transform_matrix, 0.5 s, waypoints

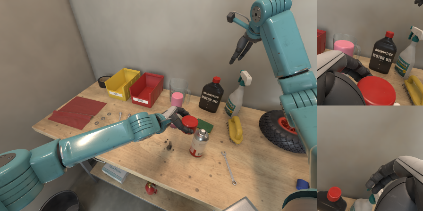R 505 -556 374, 22 9 -97, 40 -92 0, 54, tips 15 12 124, 21 82 125, 5 82 126. L 388 -278 204, -32 -74 -59, -92 39 0, 58, tips 15 -11 124, 21 -83 125, 4 -85 125. Camera 109 -33 601, 70 -30 -66, -39 -92 0
right matrix: 0.889 0.401 0.223 0.505 0.390 -0.916 0.094 -0.556 0.242 0.004 -0.970 0.374; gripper: 0.054; thumb: 0.015 0.012 0.124; index: 0.021 0.082 0.125; middle: 0.005 0.082 0.126
left matrix: -0.228 -0.921 -0.316 0.388 -0.543 0.390 -0.744 -0.278 0.808 0.002 -0.589 0.204; gripper: 0.058; thumb: 0.015 -0.011 0.124; index: 0.021 -0.083 0.125; middle: 0.004 -0.085 0.125

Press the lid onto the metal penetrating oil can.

right matrix: 0.888 0.401 0.223 0.505 0.390 -0.916 0.094 -0.556 0.242 0.004 -0.970 0.374
left matrix: -0.223 -0.924 -0.310 0.384 -0.545 0.382 -0.746 -0.289 0.808 0.002 -0.589 0.203; gripper: 0.043; thumb: 0.017 -0.029 0.122; index: 0.020 -0.071 0.125; middle: 0.004 -0.078 0.125
